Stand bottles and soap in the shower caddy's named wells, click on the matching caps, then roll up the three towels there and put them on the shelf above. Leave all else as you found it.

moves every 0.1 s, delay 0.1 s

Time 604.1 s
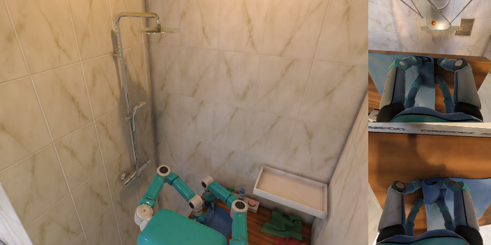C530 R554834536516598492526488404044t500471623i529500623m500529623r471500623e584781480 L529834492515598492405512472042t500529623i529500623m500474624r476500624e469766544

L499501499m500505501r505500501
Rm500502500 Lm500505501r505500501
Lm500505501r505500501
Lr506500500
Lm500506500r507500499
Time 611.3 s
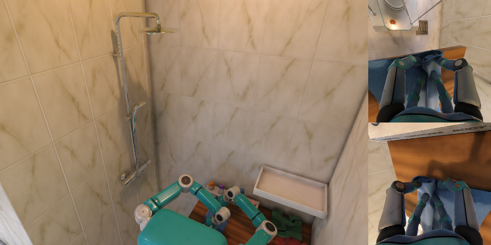C530 R564831530459588523521533408030t500471623i529500622m500514626r490500624e620797456 L538831488459588523411467469030t500529623i530500623m500485626r490500624e505763518

Rt500499501i501500501m500519496r475500498 Lt500501500i501500500m500481496r476500498
R501497499t500498500m500522495r472500496 L501498498m500478494r473500496
R501497498m500522496r474500496 L501498499i503500500m500479495r475500496e501507501
Rm500508500r492500500 Lm500493500r492500500
Rm500499502r502500502 Lm500501502r501500502
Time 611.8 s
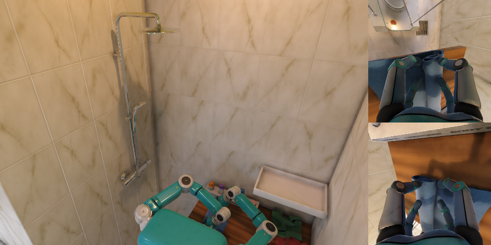C530 R564830530459588523521533408051t500470623i530500623m500535621r464500621e621797456 L538831487459588523411466469051t500530623i530500623m500466621r464500621e505764518

Lr505500502
hold
hold
R500495499499500498500 L500494499499500498500
R499490500498500495500 L499489499498500495500
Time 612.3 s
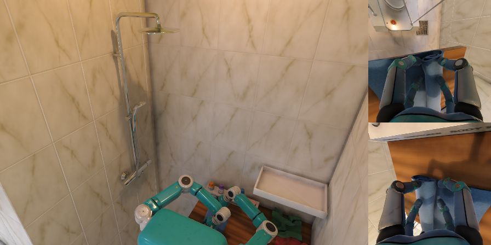C530 R565830530460589522521532408047t500470623i530500623m500531623r469500623e621796456 L538830487460589522411467469048t500530623i530500623m500469623r469500623e505764519

R497486501496500492500 L497486500496500492500
R495485502494500489500 L495485502494500489500
R492487503493500487500 L493487503493500487500
R490491504493500486500 L491491504493500487500
R490494505493500486500 L489494504493500487500
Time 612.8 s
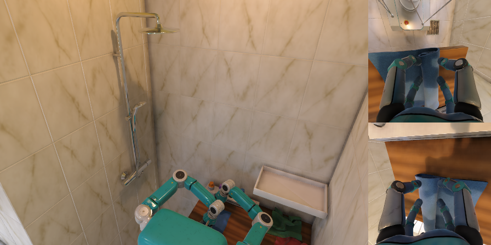C530 R562824531479597512526518405047t500470623i530500623m500531623r469500623e613786466 L536824488479597512406483472048t500530623i530500623m500469623r469500623e494760529

R490496505493500486500 L489495504492500486500
R488497505493500486500 L489497505492500486500
R488499506493500486500 L489498506493500487500
R488500506493500486500 L488500505493500487500
R488501505493500487500 L489501505493500487500
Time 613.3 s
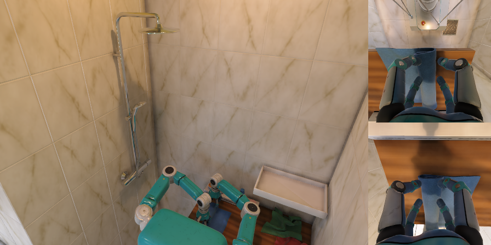C530 R557823534504600498528497404047t500470623i530500623m500531623r469500623e595777476 L531823491504600498404503473048t500530623i530500623m500469623r469500623e476764541

R490501504495500489500 L491501504494500490500
R494501503497500492500 L494500503496500493500
R497500501 L497500501
hold
L499499499500500500500
